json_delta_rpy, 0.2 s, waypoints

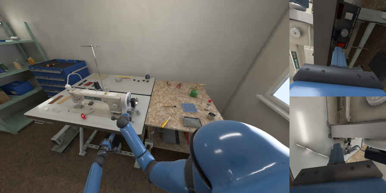R 671 -252 818, 66 -40 -64, 55 -33 77, 0. L 671 -100 694, 73 -68 -11, -10 5 -99, 0. Camera 103 -49 1446, 68 -46 -57, -56 -83 0

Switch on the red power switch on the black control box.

{"right": {"position": {"x": -22.7, "y": 12.9, "z": 22.3}, "rotation": {"roll": 0.0, "pitch": 0.1, "yaw": -0.1}}, "left": {"position": {"x": 17.9, "y": -18.8, "z": -4.6}, "rotation": {"roll": 1.8, "pitch": -0.9, "yaw": -0.6}}}
